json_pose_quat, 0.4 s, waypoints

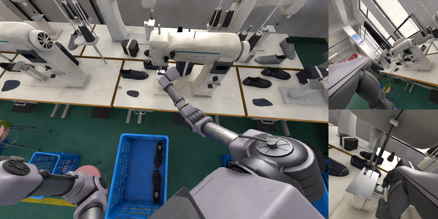R 652 -373 199, 15 10 -98, 69 -72 3, 15, tips 16 25 109, 23 67 109, 5 43 75, -11 40 66, -27 37 60. L 494 371 575, 41 22 -88, -83 -30 -46, 96, tips 15 12 123, 26 -105 124, 5 -106 125, -16 -106 122, -40 -102 103. Base. Head -35 69. Camera 206 -32 925, 30 -21 -93, -57 -82 0
{"right": {"position": [0.652, -0.373, 0.199], "rotation": [0.018, -0.924, -0.371, -0.090], "gripper": 0.015, "thumb": [0.016, 0.025, 0.109], "index": [0.023, 0.067, 0.109], "middle": [0.005, 0.043, 0.075], "ring": [-0.011, 0.040, 0.066], "little": [-0.027, 0.037, 0.060]}, "left": {"position": [0.494, 0.371, 0.575], "rotation": [0.214, -0.800, 0.550, -0.110], "gripper": 0.096, "thumb": [0.015, 0.012, 0.123], "index": [0.026, -0.105, 0.124], "middle": [0.005, -0.106, 0.125], "ring": [-0.016, -0.106, 0.122], "little": [-0.040, -0.102, 0.103]}, "base": [0.000, 0.000, 0.000], "head": [-0.610, 1.200]}

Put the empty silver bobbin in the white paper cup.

{"right": {"position": [0.674, -0.387, 0.186], "thumb": [0.015, 0.025, 0.108], "index": [0.023, 0.068, 0.109]}, "left": {"position": [0.494, 0.370, 0.575], "rotation": [0.213, -0.800, 0.550, -0.110]}}
